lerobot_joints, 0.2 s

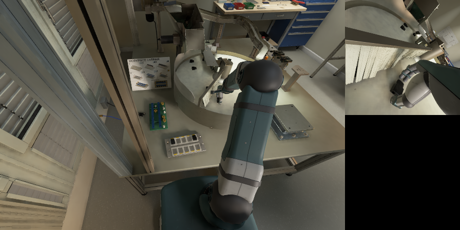R joints 20 40 95 9 -11, 652 -204 248, -7 -10 -99, 98 -19 -5, 50, tips 15 15 124, 24 80 125, 7 81 125. Torso joints 724. Base. Camera 15 167 919, 62 -5 -79, -8 -100 0
{"j1.pos": 19.8, "j2.pos": 40.5, "j3.pos": 95.4, "j4.pos": 9.4, "j5.pos": -11.0, "grip.pos": 52, "thumb_x.pos": 15.3, "thumb_y.pos": 15.0, "thumb_z.pos": 124.5, "index_x.pos": 24.0, "index_y.pos": 80.1, "index_z.pos": 125.3, "middle_x.pos": 6.5, "middle_y.pos": 80.7, "middle_z.pos": 124.7, "t1.pos": 723.5, "forward.pos": 0.0, "left.pos": 0.0, "turn_left.pos": 0.0}

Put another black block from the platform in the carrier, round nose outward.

{"j1.pos": 19.7, "j2.pos": 40.4, "j3.pos": 95.5, "j4.pos": 9.4, "j5.pos": -10.9, "grip.pos": 47, "thumb_x.pos": 15.3, "thumb_y.pos": 18.6, "thumb_z.pos": 124.0, "index_x.pos": 24.0, "index_y.pos": 75.1, "index_z.pos": 125.3, "middle_x.pos": 6.5, "middle_y.pos": 76.1, "middle_z.pos": 124.8, "t1.pos": 723.6, "forward.pos": 0.0, "left.pos": 0.0, "turn_left.pos": 0.0}
